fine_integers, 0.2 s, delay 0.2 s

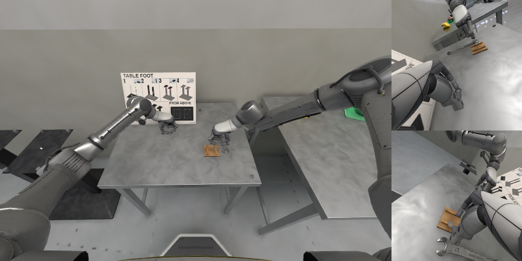R 574 -116 804, -12 5 -99, 8 100 5, 14, tips 16 29 122, 18 72 123, 6 47 80, -11 43 71. L 664 146 793, -10 -8 -99, -32 95 -5, 1, tips 18 -38 122, 19 -63 124, 7 -47 74, -11 -44 66. Base. Head 0 48. Camera 135 0 1403, 67 0 -75, 0 -100 0
57356,-11555,80429,-1140,-30197,-759,1412,1617,2934,12242,1758,7249,12337,650,4683,8041,-1075,4334,7142,66421,14571,79273,4900,-29877,991,111,1758,-3774,12189,1912,-6310,12372,699,-4699,7409,-1076,-4442,6581,0,0,0,14,8367

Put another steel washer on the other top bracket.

57372,-10697,78383,-1149,-30185,-754,1459,1626,2936,12248,1765,7288,12342,639,4690,8058,-1075,4361,7184,67284,16502,79387,5185,-29834,993,0,1821,-3969,12136,1939,-6117,12298,695,-4700,7399,-1074,-4444,6572,-5,-20,1,-13,8356
